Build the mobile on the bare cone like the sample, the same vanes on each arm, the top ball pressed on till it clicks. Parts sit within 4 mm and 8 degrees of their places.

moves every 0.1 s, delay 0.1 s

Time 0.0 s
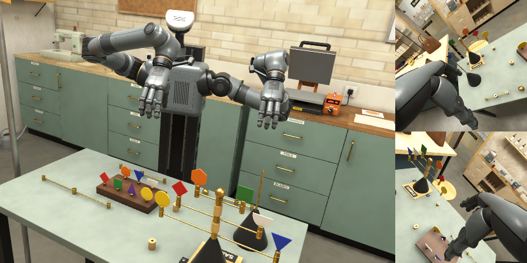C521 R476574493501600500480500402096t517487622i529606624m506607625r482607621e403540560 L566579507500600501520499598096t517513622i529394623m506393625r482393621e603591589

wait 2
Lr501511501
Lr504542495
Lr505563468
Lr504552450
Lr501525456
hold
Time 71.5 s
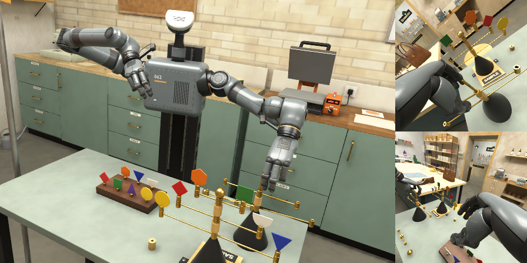C521 R463567517549585481496480402046t517516623i526578624m506578624r487540567e365538597 L565606446498600497539503592042t516482623i526424625m506424625r487460566e585585554

L494458491499491506500
L474465497499487508500
L460481502499486510500
L453496505499485511500
L451509506499485511500
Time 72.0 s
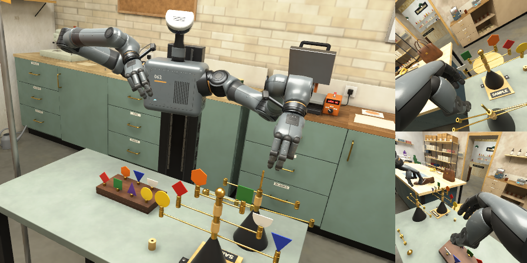C521 R463567517549585481496480402046t517516623i526578624m506578624r487540567e365538597 L556588442484599495519508598042t516482623i526424625m506424625r487460566e581582549

L450517505499485511500e500519505
L451523505499486511500e497521504
L453528505500486511500
L456532503500487510500
L458536501499487510500
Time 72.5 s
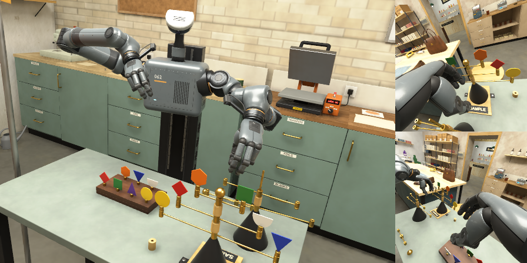C521 R463567517549585481496480402046t517516623i526578624m506578624r487540567e365538597 L529599445468594487489510599042t516482623i526424625m506424625r487460566e578594550

L461538500499487510500
L463541499500488509500
L466542498499488509500
L467544497499488509500
L469546496499489508500
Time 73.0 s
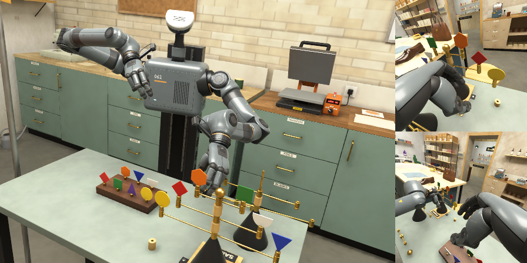C521 R463567517549585481496480402046t517516623i526578624m506578624r487540567e365538597 L509620444457587477465507593042t516482623i526424625m506424625r487460566e567610552

L472547494499489508500
L474549494500489508500e473521504
L476547493500490507500e473517503
L481541494499491506500e475514503
L486532495499493505500
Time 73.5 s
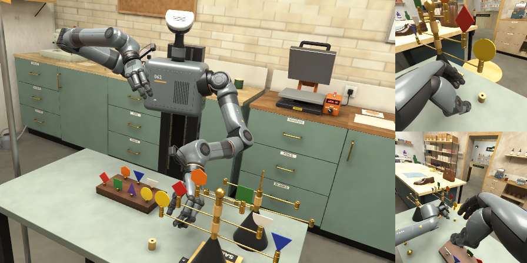C521 R463567517549585481496480402046t517516623i526578624m506578624r487540567e365538597 L494646441451581468447501585042t516482623i526424625m506424625r487460567e552621553

L493518498
hold
L500500500
hold
L498500498
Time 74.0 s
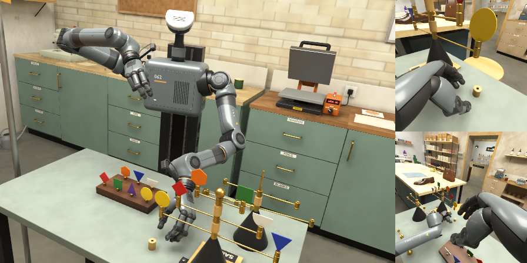C521 R463567517549585481496480402046t517516623i526578624m506578624r487540567e365538597 L491652440450579465443500582042t516482623i526424625m506424625r487460567e549622554

L491502491
L483504484
L482508483500499500500
L484510486
L491507493
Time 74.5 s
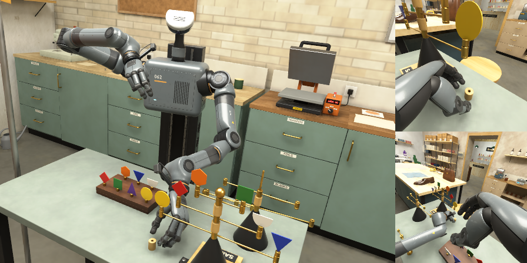C521 R463567517549585481496480402046t517516623i526578624m506578624r487540567e365538597 L484655434450579465442500582042t516482623i526424625m506424625r487460567e539619549

hold
L501500500
hold
hold
Lt500496500i500504500m500504500
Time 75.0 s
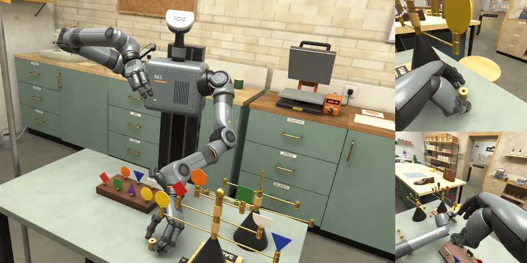C521 R463567517549585481496480402046t517516623i526578624m506578624r487540567e365538597 L483656432450579464442500582042t516482623i526424625m506424625r487460567e538619548

Lt500494500i499506500m500506500
hold
Lt500496500i499506500m500506500
Lt500496500i499506500m500506500
Li499506500m500506500
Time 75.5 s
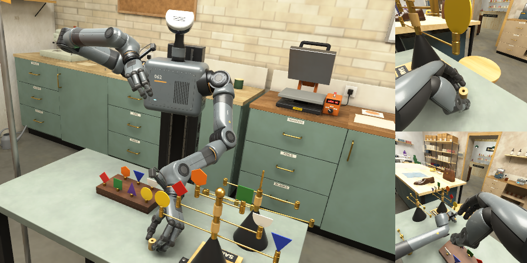C521 R463567517549585481496480402046t517516623i526578624m506578624r487540567e365538597 L483656432450579464442500582030t516477623i526431625m506430625r487460567e538619548

Lt500496500i499506500m500506500
Lt500496500i499506500m500506500
Lt500496500i499507499m500506499
Lt500501500i500502499m500506499
Lt500499499i500503499m500501499
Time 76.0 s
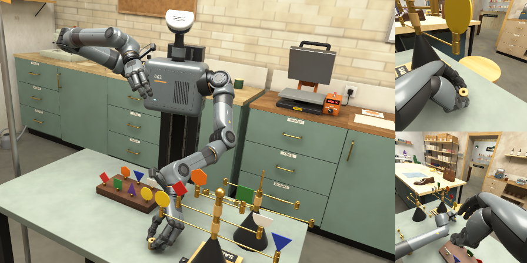C521 R463567517549585481496480402046t517516623i526578624m506578624r487540567e365538597 L483656432450579464442500582017t516473624i525439625m506440625r487460567e538619548

Lt501493498i500503499m500501499
Lt501488498i500505499m500502499r500500497
Lm500504499
L500498501t501490498i499506498r500500497
L504488505500501500500r500500497
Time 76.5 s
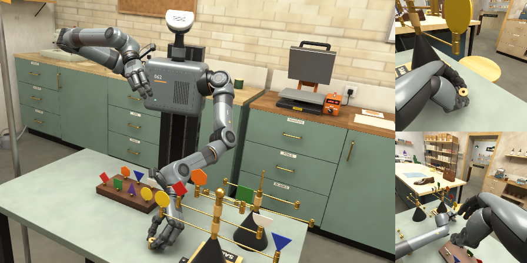C521 R463567517549585481496480402046t517516623i526578624m506578624r487540567e365538597 L483656432450579464442500582015t516472624i525439625m506440625r487460564e538619548

L510477510m500504498r500500497
L518468516500502500500r500500497e531502507
L524463521500503500500t501490497r500500497e537501510
L528460522500504500500t501489497i499507498m500504498e538498511
L530460521500504500500r500499498
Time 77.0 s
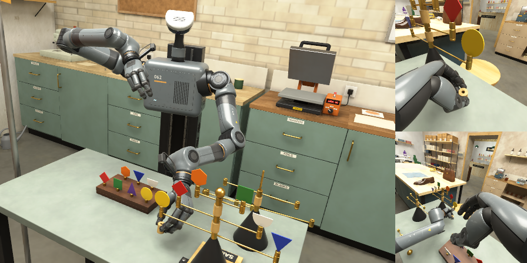C521 R463567517549585481496480402046t517516623i526578624m506578624r487540567e365538597 L490643439449579465444500583015t516472624i525440625m506441624r487460560e549620552

L531460519501505500500r500499498
L532461517501505500500
L533461515500505500500
L535461513500506500500r500499499
L537461511500506500500
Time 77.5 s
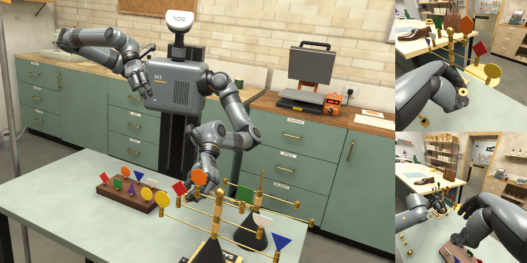C521 R463567517549585481496480402046t517516623i526578624m506578624r487540567e365538597 L507622448446579470451500587015t516472623i525440625m506441624r487459557e567616557

L538463509501506500500e528480507
L539465506501507500500e526478506
L541465503500507500500
L543467500500507500500
L544469498500508500500
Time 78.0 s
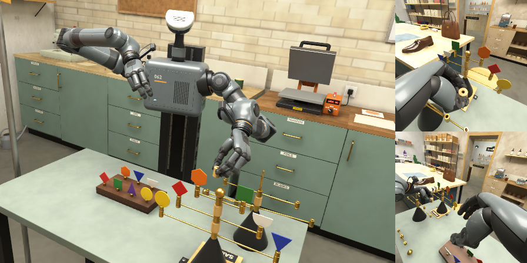C521 R463567517549585481496480402046t517516623i526578624m506578624r487540567e365538597 L530600453442578477464500593015t516472623i525440625m506441624r487458557e583604561

L546472496500509500500
L548476494500510499500
L550483493500512499500
L549491493500513500500
L539501496500512500500
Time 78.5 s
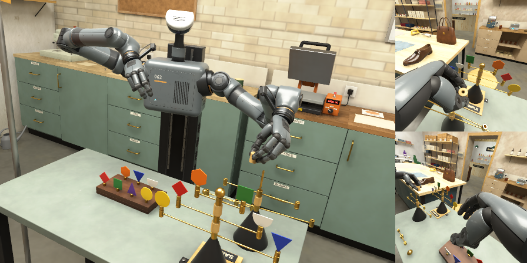C521 R463567517549585481496480402046t517516623i526578624m506578624r487540567e365538597 L553588450440579487480500598015t516472623i525440625m506441624r487458557e587595560

L526509500500510499500
L512508501
L503503501500502500500
hold
hold
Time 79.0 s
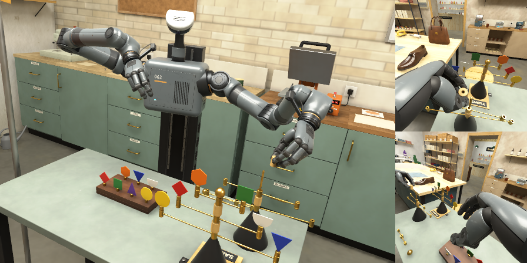C521 R463567517549585481496480402046t517516623i526578624m506578624r487540567e365538597 L565591450438578497495500600015t516472623i525440625m506441624r487458557e587591557

L493502499501499498500
L486504498501499497500
L482505498501500497500
L484506498501500497500
L491507499501500498500
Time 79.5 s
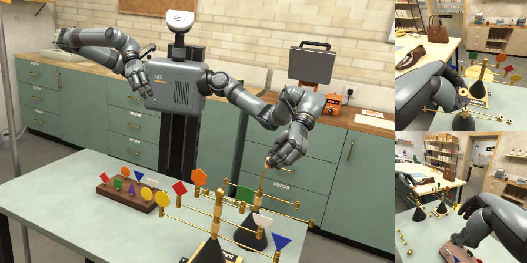C521 R463567517549585481496480402046t517516623i526578624m506578624r487540567e365538597 L560592449441581498495499600015t516472623i525440625m506441624r487458557e585592557

L497508500
L500508500
L500507500
hold
L500501501
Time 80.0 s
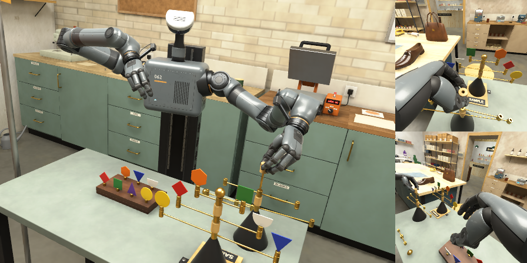C521 R463567517549585481496480402046t517516623i526578624m506578624r487540567e365538597 L558596449442582498494498600015t516472623i525440625m506441624r487458557e585594557

hold
hold
L500505500
L500511500t502492498i500505498m500503499r500499500
L500515500t502493499i500505499
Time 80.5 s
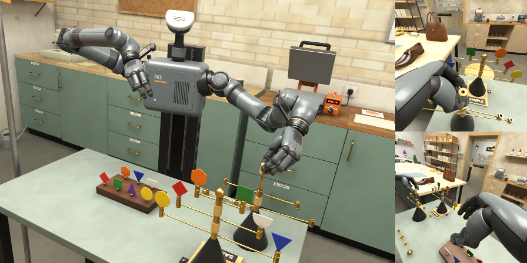C521 R463567517549585481496480402046t517516623i526578624m506578624r487540567e365538597 L558598449442582498495498600015t516472623i525440625m506441624r487458557e585595558

L500517500t502494499i500504499m500502500r500500501
L500520500
L500522501t501494499r500501502
L499518501t501495499
L499512500m500502499r500501502
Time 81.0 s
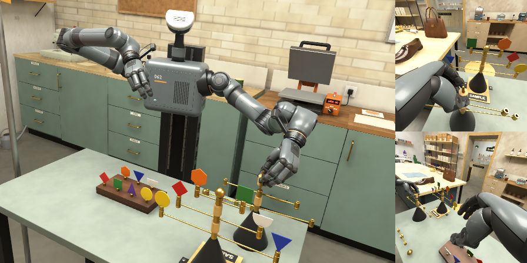C521 R463567517549585481496480402046t517516623i526578624m506578624r487540567e365538597 L558608449442582498494498600016t517472624i525439625m506440625r487458558e585599560

Lt500495499
L500501501
L500500501i500504499m500501499r500500501
hold
Lt501496499i500503499
